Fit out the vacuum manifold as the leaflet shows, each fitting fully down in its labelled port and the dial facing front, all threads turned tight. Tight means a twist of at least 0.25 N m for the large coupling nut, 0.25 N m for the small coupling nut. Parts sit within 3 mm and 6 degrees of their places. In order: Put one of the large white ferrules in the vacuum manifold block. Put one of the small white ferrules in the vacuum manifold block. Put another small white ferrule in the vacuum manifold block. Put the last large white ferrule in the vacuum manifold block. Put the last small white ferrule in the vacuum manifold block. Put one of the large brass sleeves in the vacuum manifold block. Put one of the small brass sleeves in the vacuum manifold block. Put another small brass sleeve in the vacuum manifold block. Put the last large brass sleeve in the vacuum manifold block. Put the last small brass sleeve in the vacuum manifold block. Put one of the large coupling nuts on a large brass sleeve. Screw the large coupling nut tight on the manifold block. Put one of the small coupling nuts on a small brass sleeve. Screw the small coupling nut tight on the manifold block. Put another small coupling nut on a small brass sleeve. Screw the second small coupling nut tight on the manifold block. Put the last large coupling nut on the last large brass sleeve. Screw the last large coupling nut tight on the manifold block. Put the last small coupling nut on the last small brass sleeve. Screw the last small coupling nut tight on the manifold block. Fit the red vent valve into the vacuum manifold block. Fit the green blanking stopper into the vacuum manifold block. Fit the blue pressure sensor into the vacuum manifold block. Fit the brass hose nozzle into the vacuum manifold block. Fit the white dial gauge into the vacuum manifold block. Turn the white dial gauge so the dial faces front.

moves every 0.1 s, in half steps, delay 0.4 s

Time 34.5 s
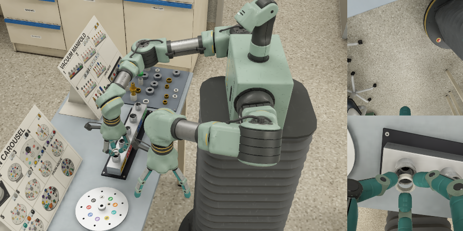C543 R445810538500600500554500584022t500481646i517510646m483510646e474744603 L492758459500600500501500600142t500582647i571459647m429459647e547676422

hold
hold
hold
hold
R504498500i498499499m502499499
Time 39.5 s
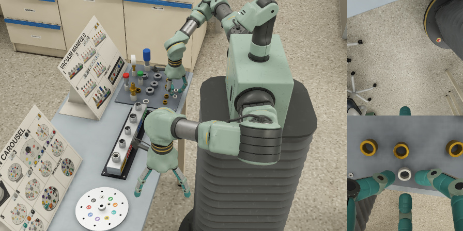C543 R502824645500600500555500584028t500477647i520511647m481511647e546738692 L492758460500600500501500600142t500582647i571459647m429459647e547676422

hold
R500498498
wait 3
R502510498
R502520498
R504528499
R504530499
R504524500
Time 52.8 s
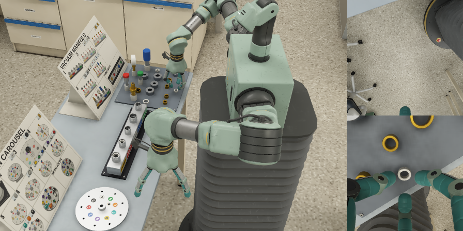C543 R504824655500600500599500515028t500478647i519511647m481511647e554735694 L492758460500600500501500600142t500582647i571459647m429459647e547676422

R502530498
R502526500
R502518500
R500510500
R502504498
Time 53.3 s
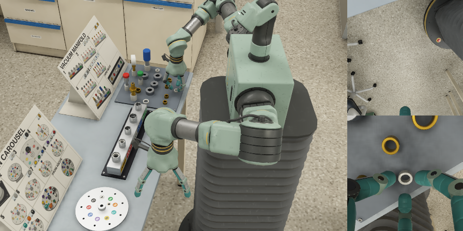C543 R503828655500600500599500515028t500478647i519511647m481511647e553736694 L492758460500600500501500600142t500582647i571459647m429459647e547676422

hold
Rt500504500i496498500m504498500
Rt500505500
Rt500505500i495498500m504498500
Rt500502499i498499499m502499499
Rt500503499i495497498m505497498
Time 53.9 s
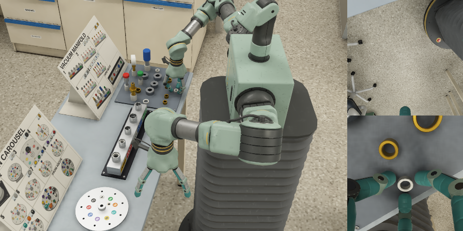C543 R503831655500600500599500515028t500478647i519511647m481511647e552738693 L492758460500600500501500600142t500582647i571459647m429459647e547676422

Rt500503499
hold
hold
hold
R502482498500496500500
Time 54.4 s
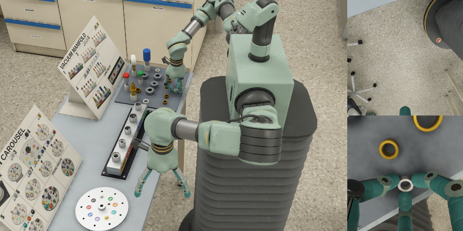C543 R503831655500600500599500515018t500483646i515509646m485508646e552738693 L492758460500600500501500600142t500582647i571459647m429459647e547676422

R502462498500494500500
R497434492500488500500
R494416485500482500500
R487410474500480500500
R479412461500478500500
R470422446500478500500
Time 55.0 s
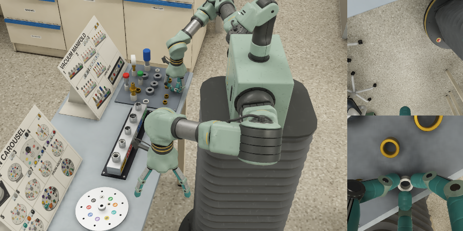C543 R503829655500600500599500517016t500484646i514508646m486508646e552737693 L492758460500600500501500600142t500582647i571459647m429459647e547676422

R462430433500476500500
R453442420500474500500e410514479
R445452407500472500500
R436466393500472500500
R432476383500470500500
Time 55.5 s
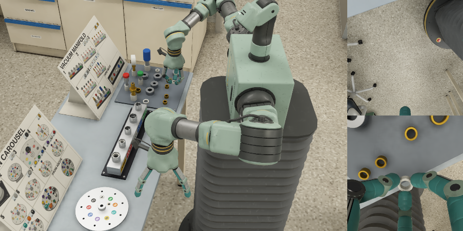C543 R500813649500600500596500529016t500484646i514508646m486508646e552735693 L492758460500600500501500600142t500582647i571459647m429459647e547676422

R429486376500468500500
R427492374500468500500
R427494374500468500500
R427496372500468500500
R427496372500468502500
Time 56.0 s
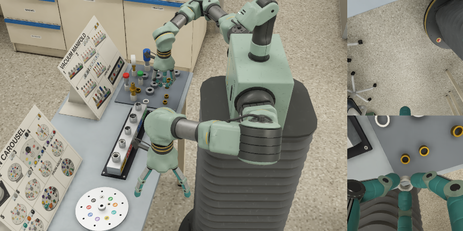C543 R488805631500600500589500546016t500484646i514508646m486508646e530739687 L492758460500600500501500600142t500582647i571459647m429459647e546676422

R427498372500468502500
R427498374500468502500
R427500376500468502500
R432502383500468500500
R438504394500472502500
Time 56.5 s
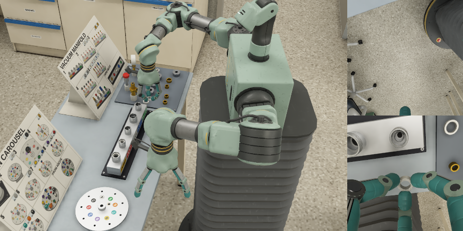C543 R473804607500600500576500565016t500484646i514508646m486508646e503742670 L492758460500600500501500600142t500582647i571459647m429459647e547676422

R452508416500478502500
R467510442498484502500
R482508468
hold
hold
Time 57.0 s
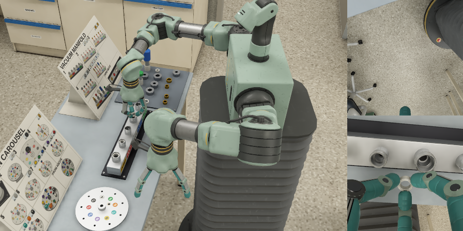C543 R458804583500600500561499580016t500484646i514508646m486508646e485742647 L492758459500600500501500600142t500582647i571459647m429459647e547676422

hold
hold
hold
hold
hold
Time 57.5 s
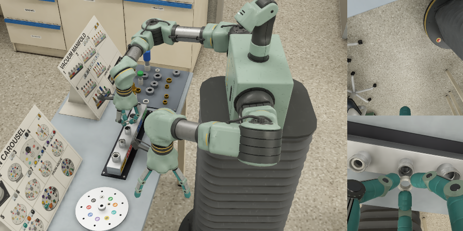C543 R454806575500600500555500584016t500484646i514508646m486508646e482743640 L492758459500600500501500600142t500582647i571459647m429459647e547676422

R503498504
hold
hold
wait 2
R502508502
R502516502
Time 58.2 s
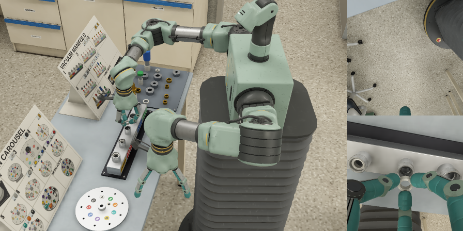C543 R454806575500600500555500584016t500484646i514508646m486508646e482743640 L492758459500600500501500600142t500582647i571459647m429459647e547676422

R504524502502500500500
R504524502
R502522502
R502518502
R502514500
R504510500
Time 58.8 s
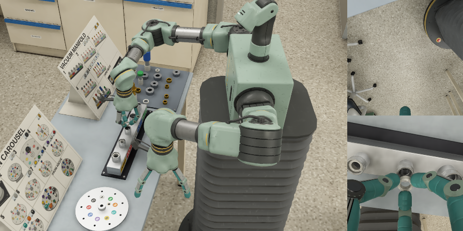C543 R454808575500600500555500584016t500484646i514508646m486508646e482744640 L492758459500600500501500600142t500582647i571459647m429459647e547676422

hold
R502502502t500503498i497499499m502498499
R502500502
hold
hold
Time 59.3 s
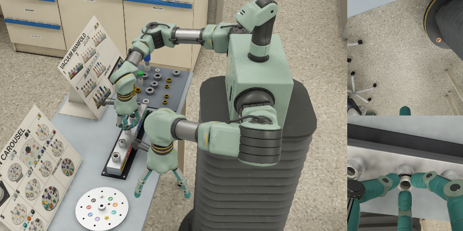C543 R454812575500600501555500584016t500484646i514508646m486508646e482747639 L492758459500600500501500600142t500582647i571459647m429459647e547676422

hold
Rt500501500i499499500m501499500
Rt500500501i500499500m501500500
Rt500498500i501501500m499501500
Rt500497500i502502500m498501500
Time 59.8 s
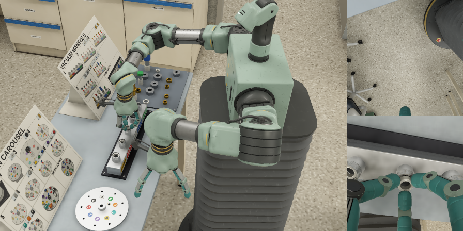C543 R454813575500600501555500584016t500484645i514509646m486508646e482747639 L492758459500600500501500600142t500582647i571459647m429459647e547676422

Rt500498499
Ri502501500m498501500
Rt500498500m498501500
Rt500498501i502500500m498501500
Rt500498501
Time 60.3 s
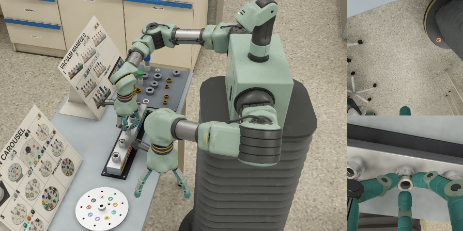C543 R454813575500600501555500584019t500482646i515510646m485509646e482747639 L492758459500600500501500600142t500582647i571459647m429459647e547676422

Rm499501500
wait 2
R504482502
R503468506500502500500t500496500i503502500m497502500
R509464527498506500500
R516470554498512500500i503502500
R523478589500518500500
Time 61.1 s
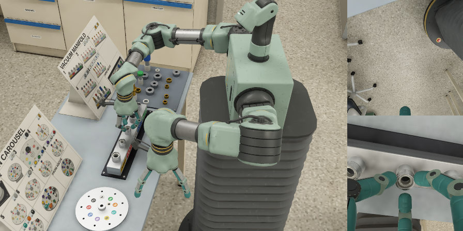C543 R454813575500600501555500584026t500479646i518511647m482511647e482747639 L492758459500600500501500600142t500582647i571459647m429459647e547676422

R528486614500524500500t500499500
R532490631500528500500
R536494637500530500500
R537498642500530500500
R537502642500530500500
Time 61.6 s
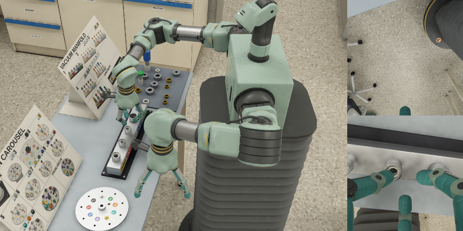C543 R455808581500600500559500581033t500475646i521512647m479512647e485744646 L492759459500600500501500600142t500582647i571459647m429459647e547676422

R536510637500530500500
R535518629500530498500
R532530617500528498500
R528542602500526500500
R522556581500522500500
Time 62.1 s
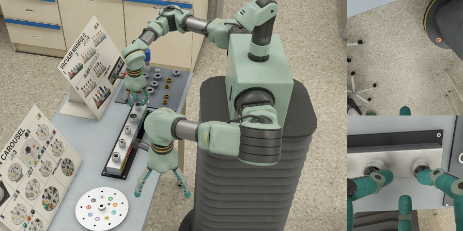C543 R462807608499600500574500568034t500475646i522513647m479512647e500742667 L492758460500600500501500600142t500582647i571459647m429459647e547676422

R517564562502520500500
R511562540502516500500
R507552523502512500500
R505534509500508500500
R504518502
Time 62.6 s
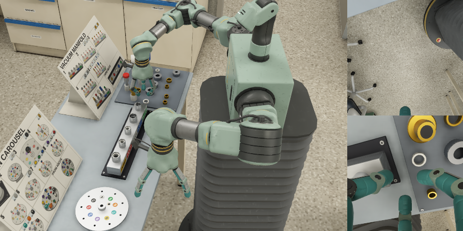C543 R468814630500600499585500553034t500475646i522513647m479512647e517743680 L492758460500600500501500600142t500582647i571459647m429459647e547676422

hold
hold
hold
hold
hold
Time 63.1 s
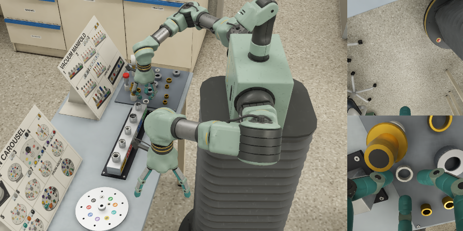C543 R469824635500600500589500545034t500475646i522513647m479512647e520747681 L492758460500600500501500600142t500582647i571459647m429459647e547676422

hold
R500498498
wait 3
R502510500
R502522498
R504530499
R502530500
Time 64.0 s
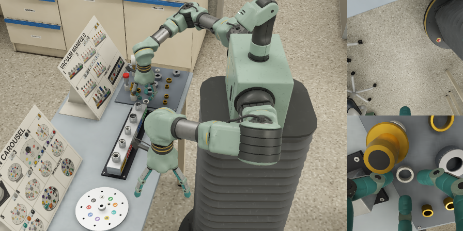C543 R469824635500600500589500545034t500475646i522513647m479512647e520748681 L492758460500600500501500600142t500582647i571459647m429459647e547676422

R504526500
R502518500
R502510500
hold
hold
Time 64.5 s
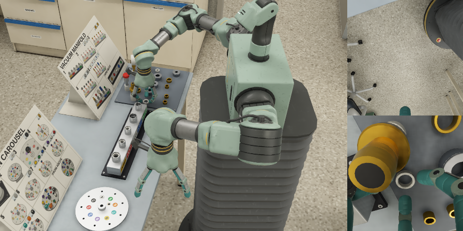C543 R469829635501600500589500545034t500475646i522513647m479512647e520750680 L492758460500600500501500600142t500582647i571459647m429459647e547676422

Rt500504500i497498500m503498500
Ri496498500m504498500
Rt500505500
Rt500501500i499499500m501499500
Rt500503499i496498498m504497498
Rt500503499i496497498
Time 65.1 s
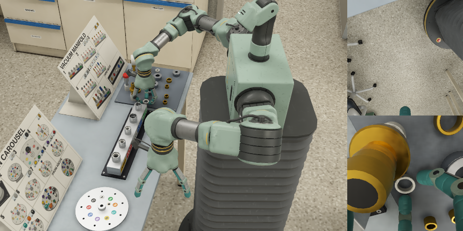C543 R469831635500600500589500545033t500475646i521512646m479512646e519751680 L492758460500600500501500600142t500582647i571459647m429459647e547676422

hold
hold
R504482499500498500500i498499499
R502462498
R501432494500494502500
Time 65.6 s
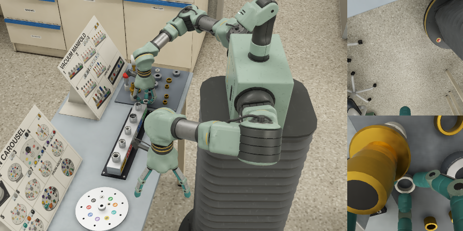C543 R469831635500600500589500545023t500480646i517510645m483509646e519751680 L492758460500600500501500600142t500582647i571459647m429459647e547676422

R497410488500492502500
R497400477500490500500
R492400465500490500500
R490412448500490498500
R486426432500490500500
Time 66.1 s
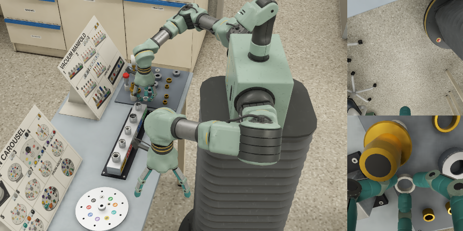C543 R469825635500600500588500547023t500480646i517510645m483509646e520749680 L492758460500600500501500600142t500582647i571459647m429459647e547676422

R482444417500490500500
R478460403500488500500
R473474390500488500500
R472486380500488500500
R473496378500488500500
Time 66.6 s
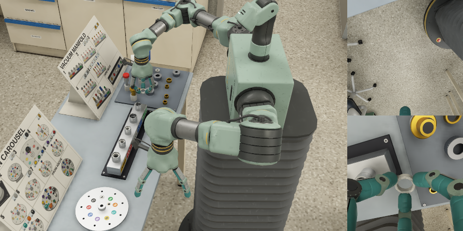C543 R467808626500600500585500553023t500480646i517510645m483509646e515742679 L492758460500600500501500600142t500582647i571459647m429459647e547676422

R476502384500488500500
R481508409500490500500
R488512436
R494512465
hold
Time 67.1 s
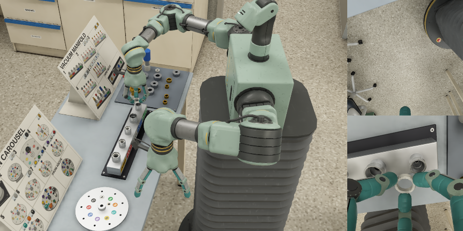C543 R461804606500600500581500559023t500480646i517510645m483509646e499742666 L492758460500600500501500600142t500582647i571459647m429459647e547676422

R500502496
hold
hold
hold
R502506502
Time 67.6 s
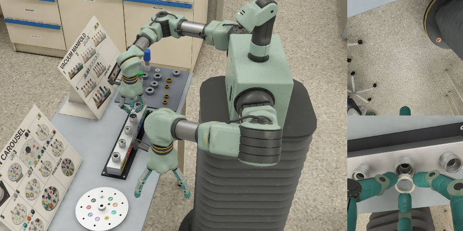C543 R458806593500600500578500562023t500480646i517510645m483509646e491744656 L492758459500600500501500600142t500582647i571459647m429459647e547676422

R502516502
R502524502
R502526502
R502522500
R502518500
R502512500
R502508502
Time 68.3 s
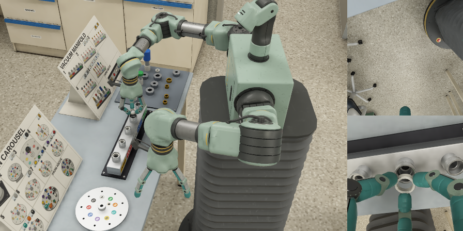C543 R458808593500600500578500562023t500480646i517510645m483509646e491745655 L492758459500600500501500600142t500582647i571459647m429459647e547676422

R502506502
hold
Ri498499500m503500500
hold
hold
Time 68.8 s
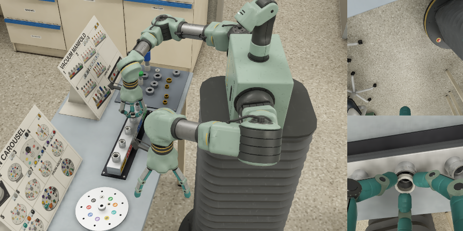C543 R458812593500600500578500562023t500480646i517510645m483509646e491747655 L492758460500600500501500600142t500582647i571459647m429459647e547676422

Ri497499499m503498499
hold
R502498502
Rm502498499
hold
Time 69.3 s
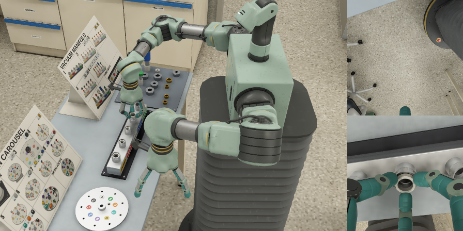C543 R458813593500600500578500562023t500481646i517510646m484510646e491748655 L492758460500600500501500600142t500582647i571459647m429459647e547676422

hold
Ri499499499m501499499
Rt500501500i501500500m500501500
Rt500498500i502501500m499501500
Rt500497500i503502500m498502500
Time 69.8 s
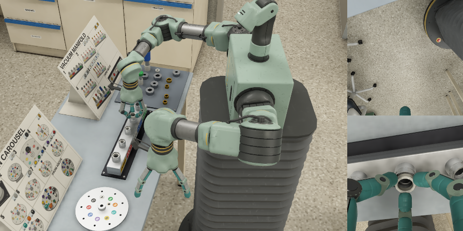C543 R458813593500600500578500562022t500481646i517510646m484509646e491748655 L492758460500600500501500600142t500582647i571459647m429459647e547676422

Rt500497500m498501500
Rt500498500m497501500
Rt500498500
Rm498501500
hold
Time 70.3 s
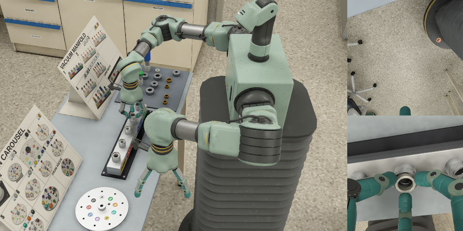C543 R458813593500600500578500562026t500479646i519511646m482511646e491748655 L492758460500600500501500600142t500582647i571459647m429459647e547676422

hold
R504480502
R505466509t500503500i498498500m503498500
R509462529502500502500t500504500i497498500m504498500
R517470557501502504500m504498500
R525480590503504506500t500504500i497498500m504498500
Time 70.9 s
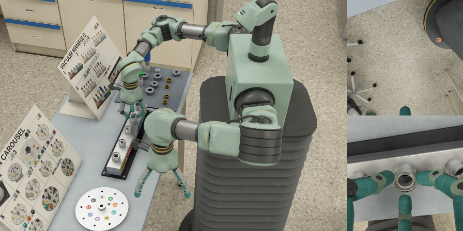C543 R458813593500600500578500562031t500476646i520512646m479512646e491748655 L492758460500600500501500600142t500582647i571459647m429459647e547676422

R530488617505506507500t500504500i497498500m504498500
R534492635505508509500t500504500m504498500
R537494642505508509500t500504500i497498500m504497500
R539496644505508509500t500504500i497498500m504497500
R539498644505508509500t500504500i497498500m504497500
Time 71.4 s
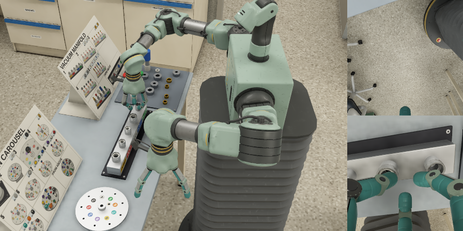C543 R460808602498600501579501561022t500481646i517510646m484510646e495744661 L492758459500600500501500600142t500582647i571459647m429459647e547676422

R537498644505508509500t500504501i497498501m504498500
R537498646505508509500t500504501i497498501m505498500
R537496644505508509500t500504500i496498500m505498500
R539498644505508509500t500506500i495497500m505497500
R537498644505508509500t500505500i495497500
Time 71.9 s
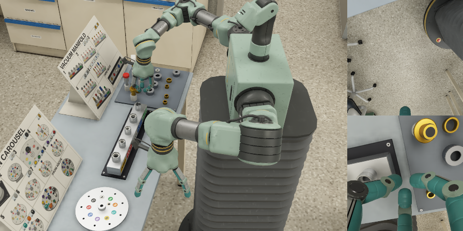C543 R467807630492600505582504557010t500487646i513507646m489506647e515740679 L492758460500600500501500600142t500582647i571459647m429459647e547676422

R537500644505508509500i495497500
R537506644505508509500t500504498i497498498m504497498
R537514640505508511500t500506497i494497496m507495496
R534526631505508511500
R532536619505508509500t500506497i494497497m507495496
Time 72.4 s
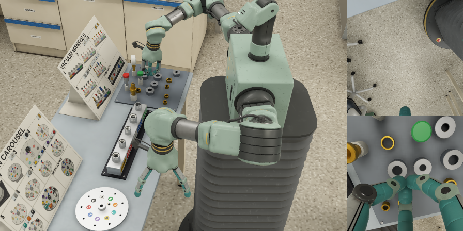C543 R474807659487599508585507553000t500493648i508505648m494504648e538736690 L492758460500600500501500600142t500582647i571459647m429459647e547676422

R527548596505506509500
R521556573503506506500
R514556546503504506500
R509550525t500505497m506496496
R505534511502502502500
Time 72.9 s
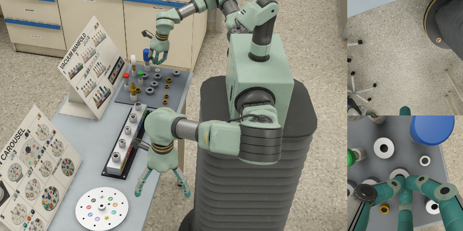C543 R480812685481597512587511548000t500494647i507504647m494504648e555732694 L492758460500600500501500600142t500582647i571459647m429459647e546676422

hold
hold
R502500498
hold
hold
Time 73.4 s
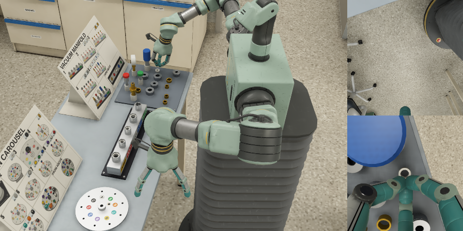C543 R482822693479597514587513547000t500494647i507504647m494504648e557732694 L492758460500600500501500600142t500582647i571459647m429459647e546676422

Rt500504498
Rm506497497
R502496498
R500496496
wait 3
Rm505497497
hold
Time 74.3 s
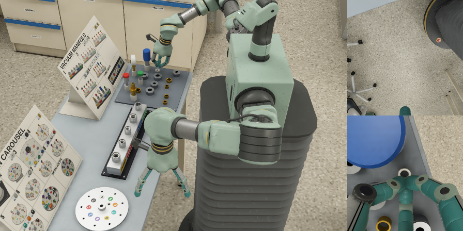C543 R482823693479597514588513546000t500493647i507504647m494505648e557733694 L492758460500600500501500600142t500582647i571459647m429459647e546676422

hold
R495508505
R487518508
R485526510
R487528506
R493522505
R500516502t500503498
R502508500
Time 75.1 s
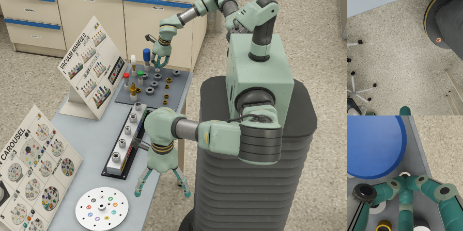C543 R481824694479597514588513546000t500493647i507504647m494505647e556733694 L492758460500600500501500600142t500582647i571459647m429459647e546676422

R502504498
R506500499m505498497
R510498499t500504498
R516498500
R522498501
